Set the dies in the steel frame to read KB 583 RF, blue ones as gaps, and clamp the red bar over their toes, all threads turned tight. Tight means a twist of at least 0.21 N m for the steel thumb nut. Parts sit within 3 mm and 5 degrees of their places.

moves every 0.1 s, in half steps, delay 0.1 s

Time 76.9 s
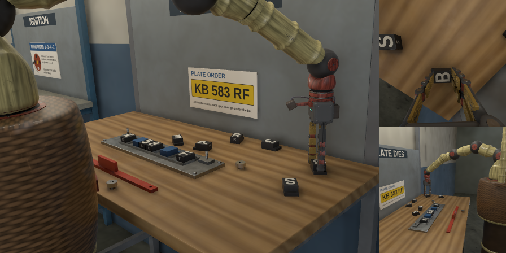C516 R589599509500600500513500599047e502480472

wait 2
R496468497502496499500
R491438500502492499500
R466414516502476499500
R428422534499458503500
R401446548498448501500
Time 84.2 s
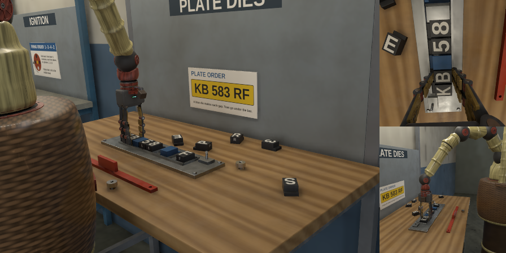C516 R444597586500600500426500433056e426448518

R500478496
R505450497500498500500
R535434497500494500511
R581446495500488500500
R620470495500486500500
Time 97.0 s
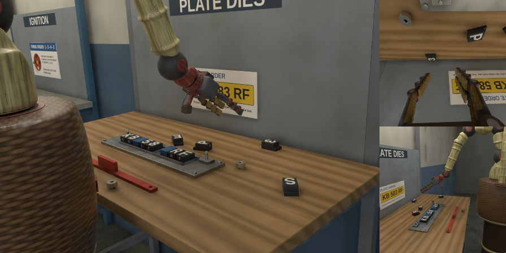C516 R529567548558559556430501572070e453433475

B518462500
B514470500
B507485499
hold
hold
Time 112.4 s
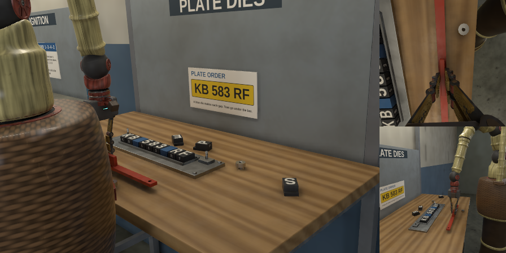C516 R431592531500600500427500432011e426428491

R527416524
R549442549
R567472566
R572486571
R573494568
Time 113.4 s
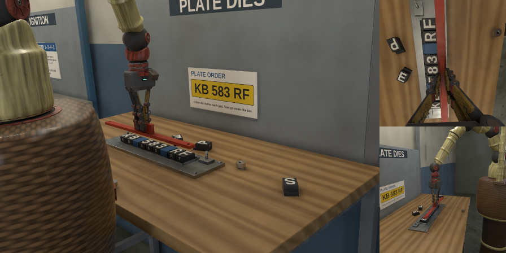C516 R460578559500600499426499432011e439427494

R559508555
R542518541
R522522520
R507518505
R498508496
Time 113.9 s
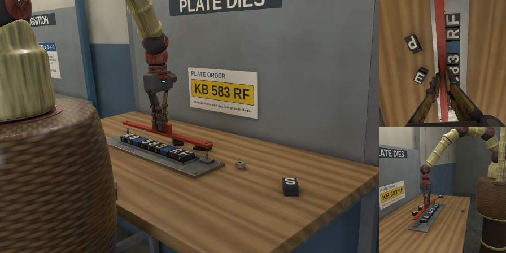C516 R472583571500600499426500432011e447437501

R497500495
hold
hold
hold
R499494498
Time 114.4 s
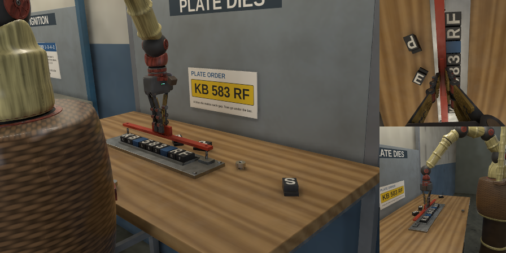C516 R472584570500600500426500432011e447438502

hold
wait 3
R498498496
R496502497
R497504495
R500502496
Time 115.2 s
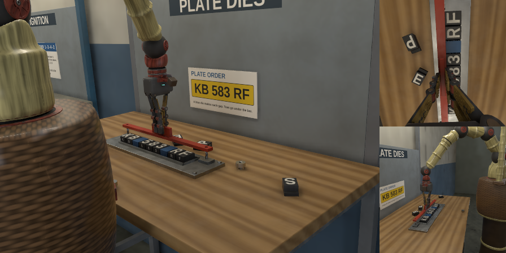C516 R472585570500600500426500432011e447439502

Re509508518
R502496499
R498496501
R496498500
hold
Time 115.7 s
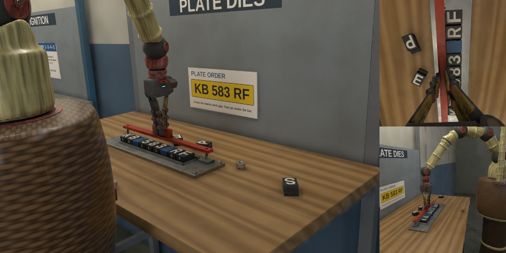C516 R472586571500600500426500432011e447439503

R495496498
R494496497
R494498494
R496498493
R499498494
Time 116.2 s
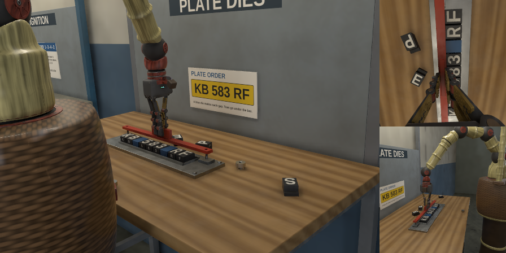C516 R471587570501600500426500432011e447439503

R500500496501500502500
R501504497
hold
R499498498
hold
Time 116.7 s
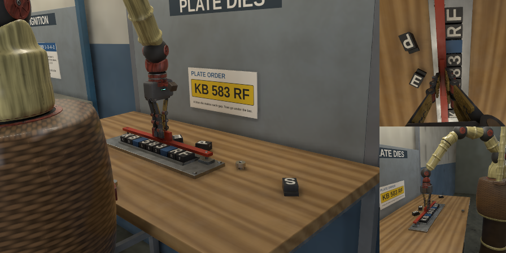C516 R472589570500600500426500432011e447441504

hold
R499496498
R501500497
R505502497
R505500497
R496498497
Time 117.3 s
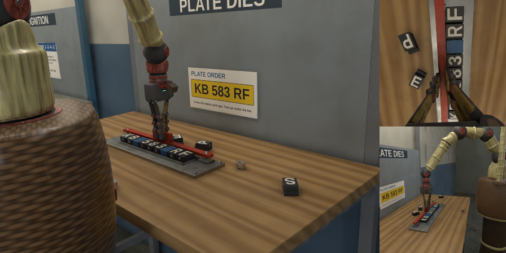C516 R472590570500600500426500432011e448442504

R489498497
R492496493
R500494491
R501496497
R500498504
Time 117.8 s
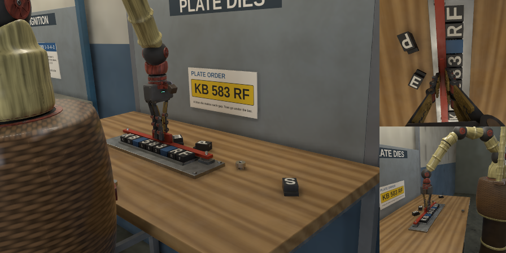C516 R472590570500600500426500432011e448441504

R500502504
R499502498
R498502496
R498502496
hold
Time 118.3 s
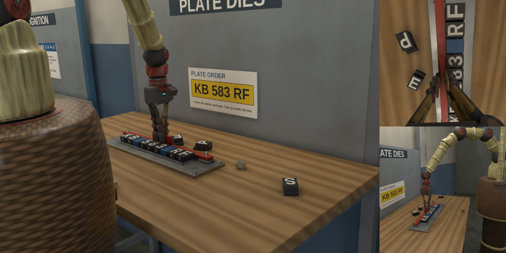C516 R472592570500600500426500432011e448443505

hold
R500502496500500500523
hold
hold
hold
hold
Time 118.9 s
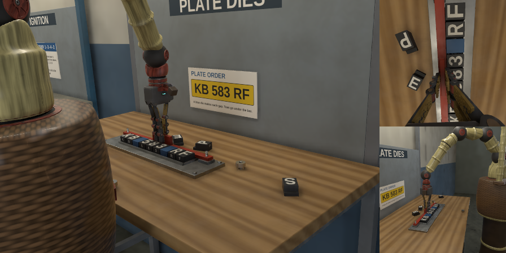C516 R472593570500600500426500432013e448444505

hold
hold
hold
R495484491
R494456489
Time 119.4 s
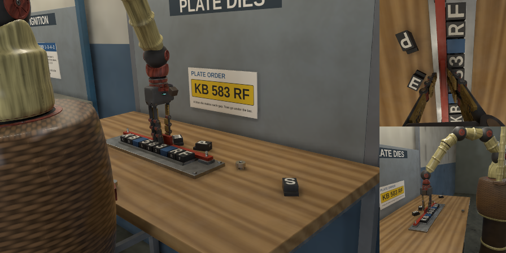C516 R472593570500600500426500432033e448444505

R484446466502498499516
R467464420
R449488380500498500500
R446496370498498501500
R447496374498496501500
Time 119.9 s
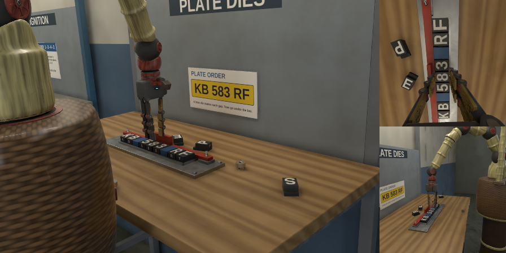C516 R467586560500600501427501432035e444431497

R447498376
R447498376498496501500
R448498373
R447498374498498501500
R447500374498498501500
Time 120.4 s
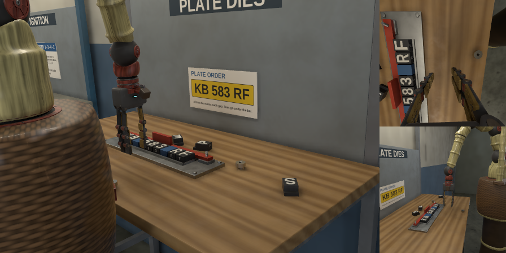C516 R454586529500600501429501429050e439421484

R451510388498496501500
R461522405
R475530436498498501500e500520513
R486532465e503528523
R495524487e504522520
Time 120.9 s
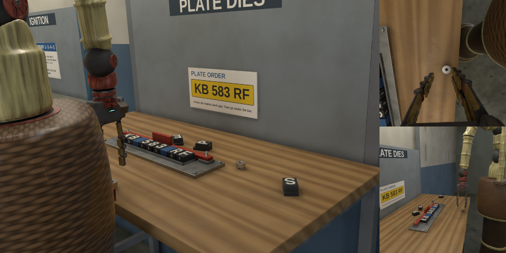C516 R442590500500600500431500428050e435419478

R497512495e502516512
R498500496e501506506
Re500504504
hold
hold
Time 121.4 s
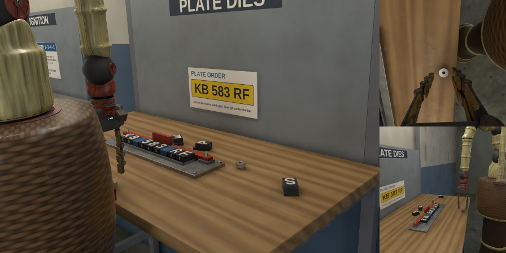C516 R441594499500600500431500428050e436422481

hold
R498510496500490500500
R497520495500478500500
R496528493500474500500
R497526495502478499488
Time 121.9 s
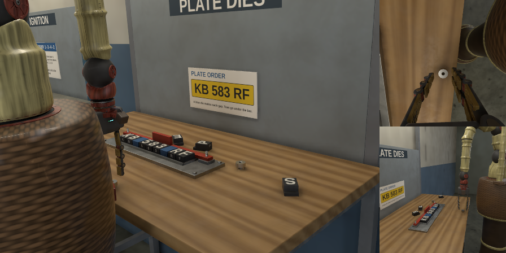C516 R441596498500600500436500423050e436424482

R497518495502488499500
R498508496
hold
hold
R499498498500500500500
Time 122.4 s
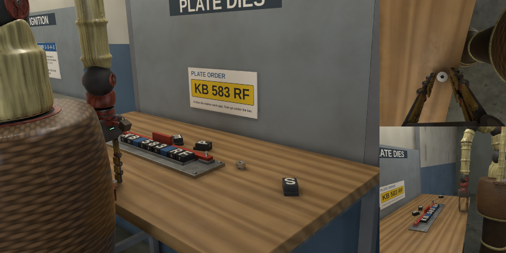C516 R440601498500600500444500417042e436428484

R499498498500500500480
hold
R501498497
hold
hold
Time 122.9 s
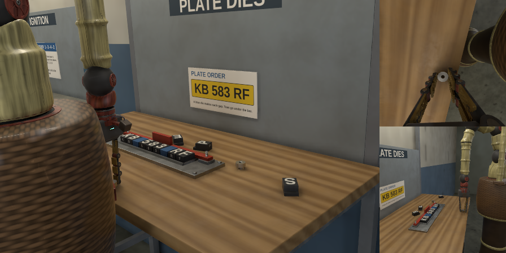C516 R441601498500600500444500417029e436428485

hold
hold
hold
hold
hold
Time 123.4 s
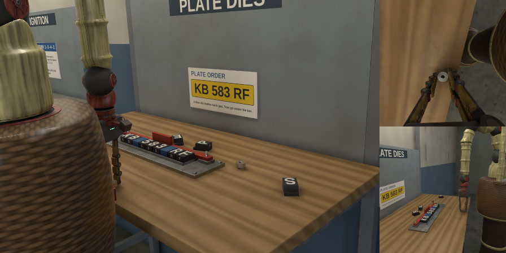C516 R441601498500600500444500417028e437428485

R499468498500498500500e491476471
R497436504500492500500e484450449
R497414533500476500500e476438451
R495418566500458500500
R495442605500446500500
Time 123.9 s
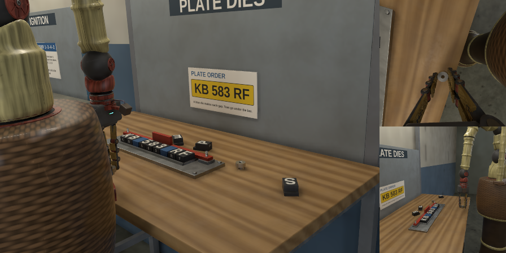C516 R440589501500600500454500411028e433420477

R493468624498444501500
R493488631499444503500
R492494629501444502500
R492496625503444501500
R492494625504444500500
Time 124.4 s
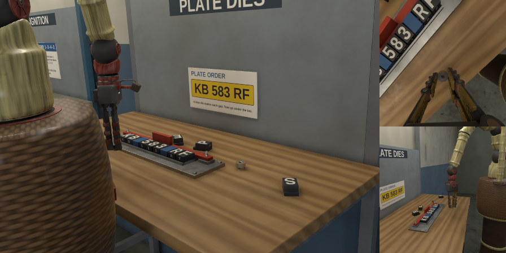C516 R439583533500600498502498400028e430420485

R492494625504444500500
R493496626503446501500
R493496626503446501500
R494498628503444501500
R493496626503444501500
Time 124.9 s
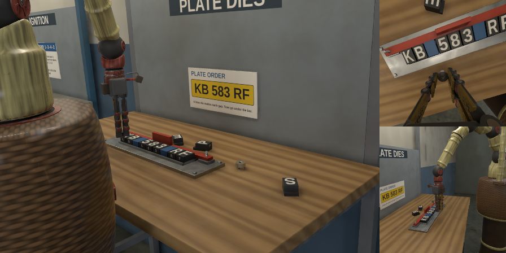C516 R437583566500600499549499413028e428431499

R492496625503444501500
R491494627503446501500
R492496625503446501500
R494496608504452500500
R494496587504460500500
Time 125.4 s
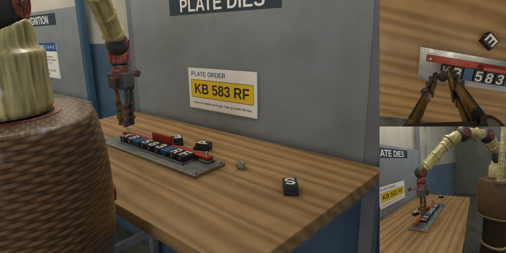C516 R435583599500600498584499446028e427448514

R494498557503472501500
R496500534503482501500
R498502513
R499498503
hold
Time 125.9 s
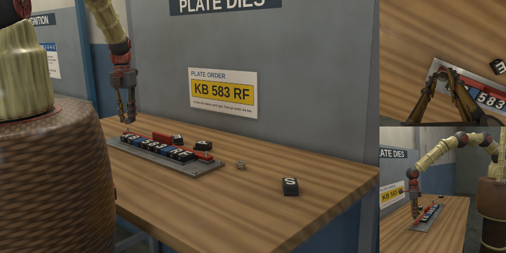C516 R435584611500600500593500462028e426459520

R501496497500498500500
hold
R498498496500500500500
R498496496
hold
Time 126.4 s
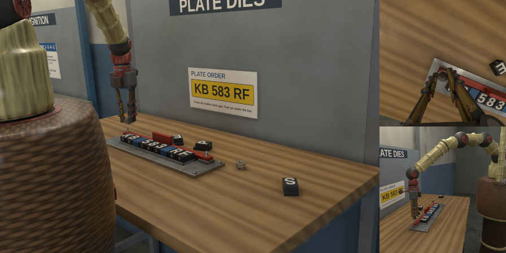C516 R435584611500600500593500463028e426459521

hold
hold
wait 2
R496506493
R493514488
R493518488
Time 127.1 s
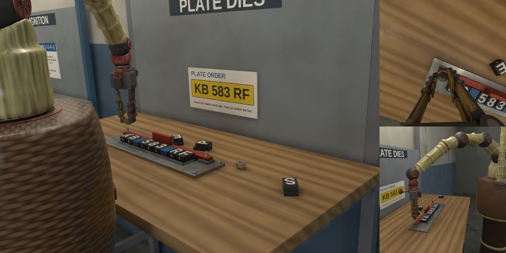C516 R435585611500600500593500462028e426460521

R497512495
R499508498
R501508497
R500508496
R497510495
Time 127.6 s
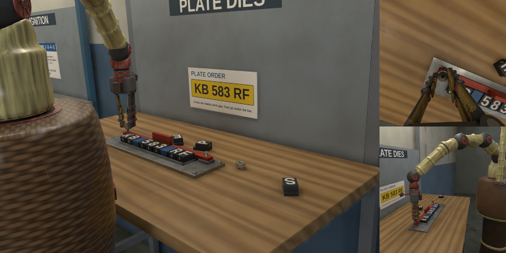C516 R434589610500600500593500462028e426462521

R498508496
R498506496
hold
hold
R497502495500548500500
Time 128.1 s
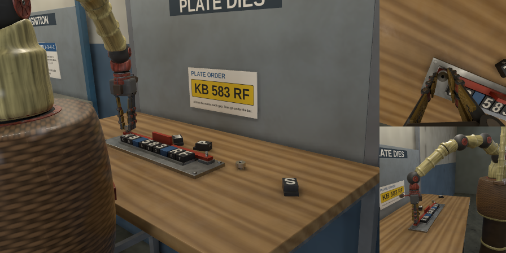C516 R434591610500600500593500462028e426464522

R498502496500596500500
R498502496500622500500
R498500496500626500500
R498500496500626500500
R498498496500626500500
